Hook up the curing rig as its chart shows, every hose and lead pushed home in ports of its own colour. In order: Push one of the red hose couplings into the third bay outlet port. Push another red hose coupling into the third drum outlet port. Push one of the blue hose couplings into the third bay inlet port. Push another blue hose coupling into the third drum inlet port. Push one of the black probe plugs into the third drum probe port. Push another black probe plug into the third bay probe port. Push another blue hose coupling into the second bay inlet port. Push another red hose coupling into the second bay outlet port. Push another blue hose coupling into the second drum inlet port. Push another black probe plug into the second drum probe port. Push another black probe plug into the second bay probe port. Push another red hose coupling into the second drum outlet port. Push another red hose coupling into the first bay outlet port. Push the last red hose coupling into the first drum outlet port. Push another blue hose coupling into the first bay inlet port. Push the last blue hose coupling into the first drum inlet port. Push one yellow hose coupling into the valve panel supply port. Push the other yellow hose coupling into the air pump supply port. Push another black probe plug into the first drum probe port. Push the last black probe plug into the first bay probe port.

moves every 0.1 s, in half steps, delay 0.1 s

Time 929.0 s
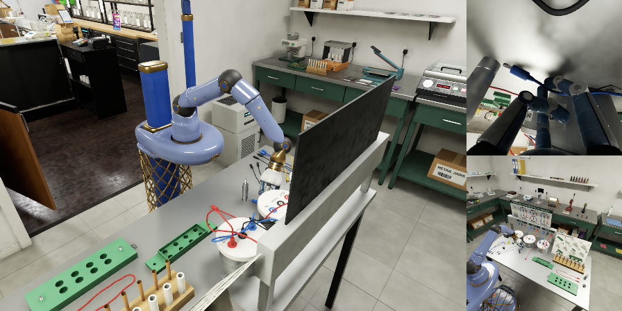C531 R531690478469584456570488429013t500528601i510502644m496499641e498581534

R532482519507500496500
R532478526514500493500
R528478533522500491500t500500498
R519482537527500491500e471488479
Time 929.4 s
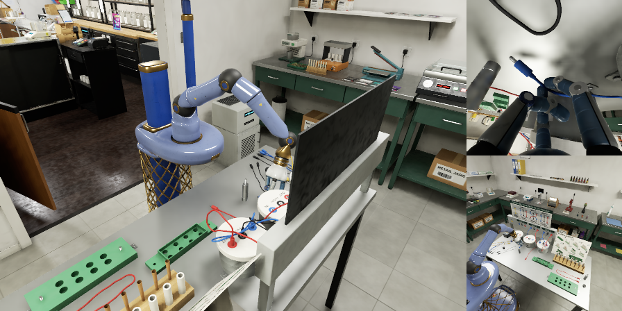C531 R537686484473589464569492428013t500528602i510502644m496499641e496580534

R510486542528500490500
R501492545528500490500
R495494547526500489500
R488498547526500489500t500500501
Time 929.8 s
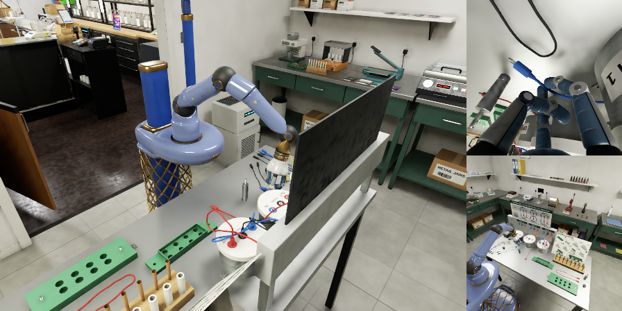C531 R539685494480596481569501427013t500528600i510502644m496499641e490577530

R482500543527502491500
R475502540525502492500t500500502
R471504540523500493500
R466508538521500493500
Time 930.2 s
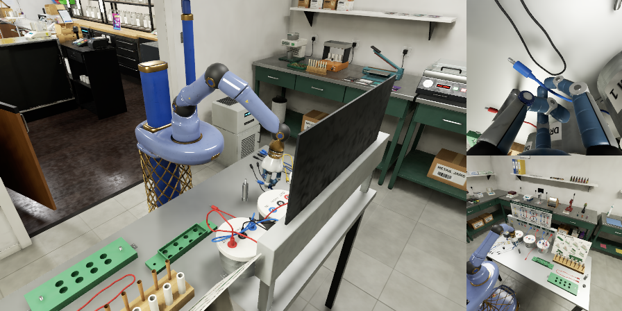C531 R534685503486599498569508428013t500528602i510502644m496499641e483573528

R464512534519500493500t500500498
R464516530515500494500
R465520527512500496500
R471524522508502498500
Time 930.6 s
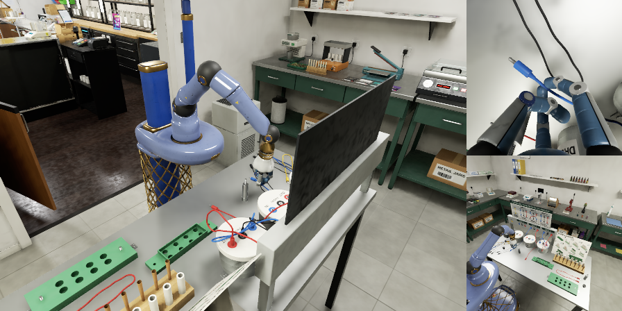C531 R527688510490599508569513429013t500528600i510502644m496498640e476571525

R476522519
R484516513t500500501
R492510506
R497506504t500500502
